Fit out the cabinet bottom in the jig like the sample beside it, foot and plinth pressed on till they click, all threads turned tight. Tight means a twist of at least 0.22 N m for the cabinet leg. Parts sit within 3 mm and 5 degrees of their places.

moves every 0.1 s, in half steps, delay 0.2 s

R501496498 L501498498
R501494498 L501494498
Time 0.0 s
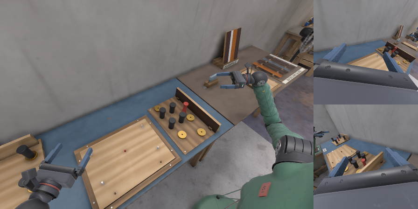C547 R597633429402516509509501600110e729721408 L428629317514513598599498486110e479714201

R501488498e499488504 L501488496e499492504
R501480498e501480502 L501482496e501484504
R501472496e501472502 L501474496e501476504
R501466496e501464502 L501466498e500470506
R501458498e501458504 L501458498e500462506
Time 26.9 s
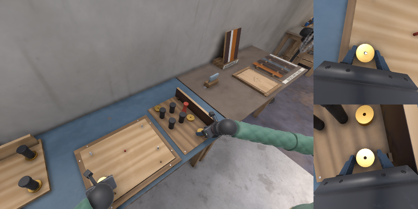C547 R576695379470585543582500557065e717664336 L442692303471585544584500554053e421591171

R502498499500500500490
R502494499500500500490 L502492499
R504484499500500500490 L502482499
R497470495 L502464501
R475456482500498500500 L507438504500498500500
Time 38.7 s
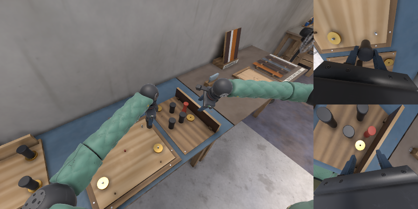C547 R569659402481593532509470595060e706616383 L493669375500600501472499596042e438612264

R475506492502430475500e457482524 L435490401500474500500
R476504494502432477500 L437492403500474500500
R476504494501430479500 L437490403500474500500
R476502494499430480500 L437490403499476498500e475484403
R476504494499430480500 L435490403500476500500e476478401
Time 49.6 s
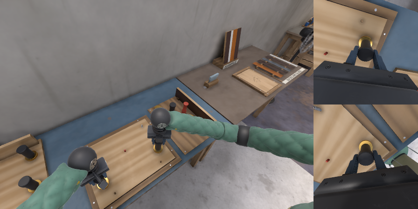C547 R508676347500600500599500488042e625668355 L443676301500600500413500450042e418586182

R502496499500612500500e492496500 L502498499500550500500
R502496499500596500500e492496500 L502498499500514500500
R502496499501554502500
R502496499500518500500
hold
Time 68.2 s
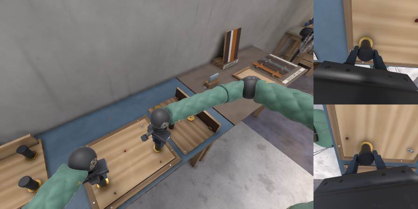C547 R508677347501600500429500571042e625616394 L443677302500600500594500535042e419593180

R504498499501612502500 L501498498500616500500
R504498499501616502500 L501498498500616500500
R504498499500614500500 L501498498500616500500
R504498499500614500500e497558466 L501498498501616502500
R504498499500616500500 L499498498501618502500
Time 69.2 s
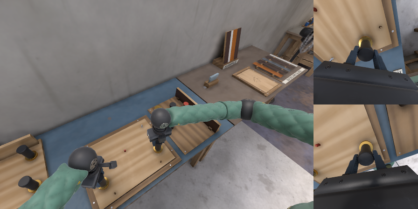C547 R508677347500600500596500528042e629642380 L443677301500600500483500402042e418588182

R503498497498612501500 L500498500500614500500
R501498498498614501500 L500498500500616500500e495490514
R501498498498616501500 L500498500502618499500
R501498498498612501500 L500498500502612499500
R501498498498576501500e484544448 L500498500502576499500
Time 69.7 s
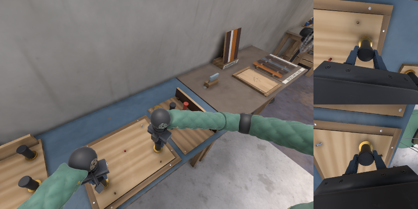C547 R508677347500600501573500432042e628657368 L443677301500600500406500467042e418587183

R501498498500534500500 L502498499500536500500
hold
hold
R501496498500500500510 L502498501500498500510
hold
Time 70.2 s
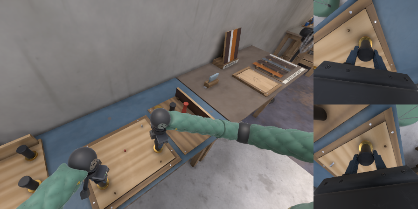C547 R508677347501600500536500407042e626666358 L443677301500600500401500512042e417585183

hold
L502496499
R504498499501496502500 L502494499500498500500
R504498499499462502500 L504494499500462500500
R504496499498418501500 L504496499500418500500
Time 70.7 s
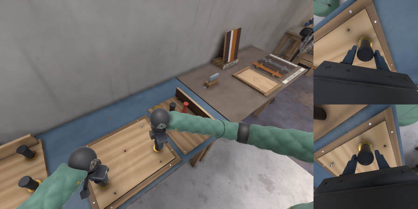C547 R508677347501600500536500407052e626666358 L442677301500600500401500511052e417586183

R503496503500392500500 L504498499500390500500
R502498501500388500500 L502498499500386500500e500508508
R502496499500388500500 L502496499500386500500
R501496498500386500500 L502496499500382500500
R502496499500386500500 L503498497500382500500
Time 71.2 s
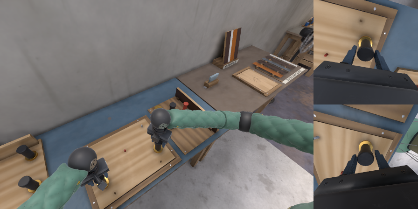C547 R508677347500600500592500460052e628655370 L442677301500600500423500436052e418587182

R504496499498386501500 L504496499500384500500
R504496499498386501500 L502496499500384500500e500510508
R502496499498384501500 L502496501500382500500
R502496499500386500500 L502496499500384500500
R502496499500384500500 L504496499500382500500
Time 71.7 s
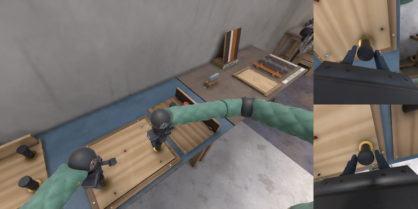C547 R508677347500600500581500558052e628639382 L442677301500600500517500401052e418589181

R504498499500386500500e489458521 L503498497500384500500e500510508
R504496499498386501500 L504496499501382502500
R504498499498384501500 L502496499501382502500
R502496499500386500500 L504496499500384500500
R502496499500388500500 L502498499500386500500e501512510
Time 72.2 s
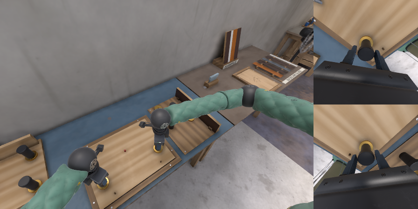C547 R508677347500600500490500600052e627626389 L443677301500600500595500468052e419591181

R502496499498384501500 L502498499500382500500
R502496501498384501500 L502496499500382500500
R504498499500386500500 L504496499500384500500
R504496499500386500500 L504496499500384500500e501510510
R504496499500388500500 L502498499500386500500
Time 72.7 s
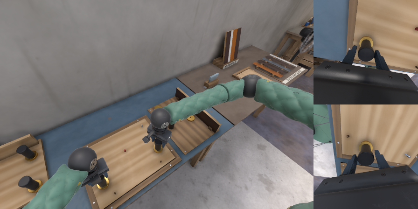C547 R508677347500600500409500542052e625614394 L442677301500600500575500566052e419594180

R502496499500386500500 L502496499500384500500
R502498499500388500500 L504498499500386500500
R502496499500424500500 L502496499500424500500
R502496499500466500500 L502498499500464500500
hold
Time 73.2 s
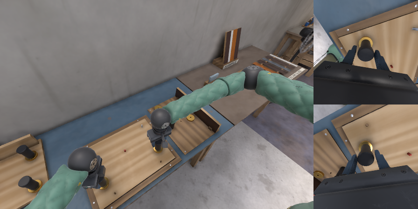C547 R508677347500600501415500447052e623603398 L443677301500600500484500599052e420596179

L504496499
hold
hold
R504498499500500500460 L502496499500500500460
R504498499500500500460 L502496499500500500460
R502498499500500500460 L502496499500500500460
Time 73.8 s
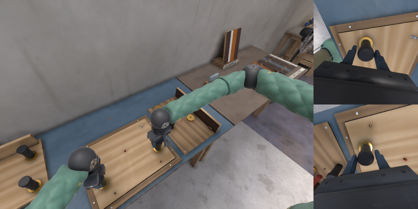C547 R508677347500600500419500441052e622602398 L443677301500600500476500597052e420597179

R502498499500500500490 L502496499501502502490
R502498499500518500490 L502496499501518502490
R502498499500560500490 L502496499500560500490
R502498499500596500500 L502498499500598500500e496494516
R502498499500612500500 L502498499500614500500
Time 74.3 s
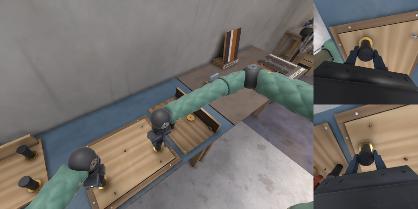C547 R508677347500600500417501445042e622603398 L442677301500600500481500598042e420597179

R502498499501616502500 L502498499500616500500
R502498499501614502500 L502498499500614500500
R504498499501614502500 L501498498500618500500e495490514
R504498499501614502500 L501498498501616502500
R504498499501614502500 L501498498501616502500
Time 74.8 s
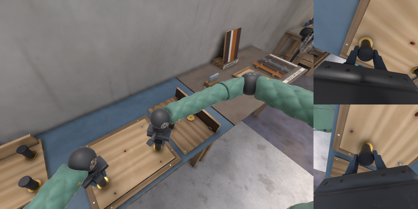C547 R508677347501600500407500537042e624612395 L443677301500600500570500571042e420595180

R504498499501616502500 L501498498501616502500
R504498499501616502500 L501498498500618500500
R504498499501614502500 L501496498501614502500
R504498499502614499500e501556471 L501496498501616502500e495492514
R504498499502616499500 L499498498500618500500
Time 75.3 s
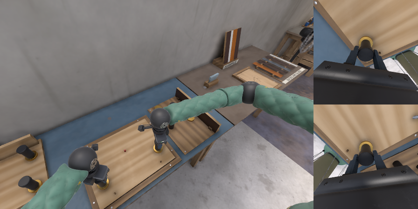C547 R508677347500600500484500599042e627624391 L443677302500600500597500474042e419592181

R504498499502616499500 L499498498501618502500
R503498497502616499500 L499498498501618502500
R503498497502612499500 L499498498500614500500e497496511
R503498497500614500500 L499498498500614500500
R504498499500616500500 L500498500500618500500
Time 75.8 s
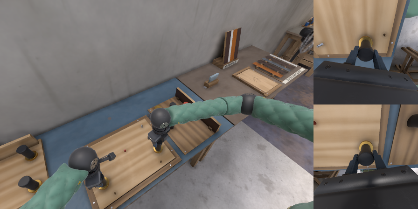C547 R508677347500600500577500563042e628637383 L443677301500600500525500403042e418590181

R504498499500616500500 L500498500500618500500e496492516
R501498498500614500500 L500498500502616499500
R501498498500614500500 L500498500502614499500
R501498498498616501500e483564436 L500498500502616499500
R501498498498608501500 L500498500502610499500
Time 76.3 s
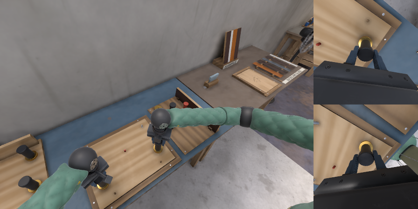C547 R508677347500600501594500466042e628652373 L443677301500600500428500430042e418587182

R502498499500586500500 L502498499500588500500
R502498499500560500500 L504496499500560500500
R502498499500532500500 L504496499500532500500
hold
hold
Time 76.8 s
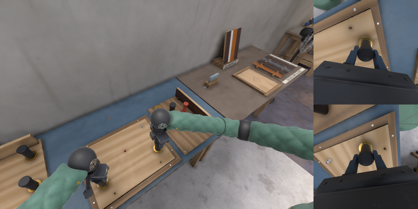C547 R508677347500600500544500410043e627664361 L442677301500600500400500501043e418586183

R502498499501508502514 L504496501501508502514
hold
hold
hold
R502492499500502500500 L502494499
